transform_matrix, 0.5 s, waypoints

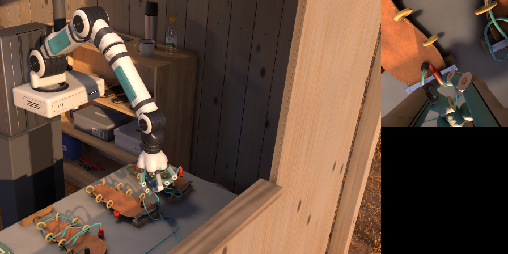R 663 -125 97, 4 0 -100, 100 1 4, 37, tips 0 25 107, 8 -3 147, 16 22 108, -16 22 108, -14 -4 149. Base. Camera 1419 -1240 975, -44 79 -43, 85 51 7
matrix: -0.008 0.999 0.045 0.663 1.000 0.008 0.003 -0.125 0.003 0.045 -0.999 0.097; gripper: 0.037; thumb: 0.000 0.025 0.107; index: 0.008 -0.003 0.147; middle: 0.016 0.022 0.108; ring: -0.016 0.022 0.108; little: -0.014 -0.004 0.149
base: 0.000 0.000 0.000

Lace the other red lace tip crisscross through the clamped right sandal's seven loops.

matrix: -0.003 0.999 0.044 0.661 1.000 0.003 0.002 -0.124 0.001 0.044 -0.999 0.098; gripper: 0.036; index: 0.002 -0.002 0.144; middle: 0.016 0.021 0.108; ring: -0.016 0.021 0.108; little: -0.009 -0.004 0.147
